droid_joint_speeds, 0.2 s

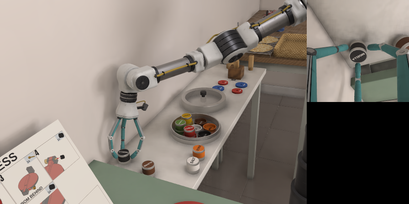R joints 61 -19 -61 35 48 -73 -75, 675 223 37, 10 24 -97, -53 83 15, 53, tips 0 -33 199, 28 17 199, -28 16 199. Torso joints 439. Camera 190 1090 724, 34 -83 -44, -94 -34 -8

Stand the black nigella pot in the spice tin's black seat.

[0.00, -0.02, 0.02, -0.04, -0.02, 0.01, -0.02, 0.69, 0.000, 0.000, 0.000, 0.000, 0.000, 0.000, 0.000, 0.000, 0.000, 0.003]
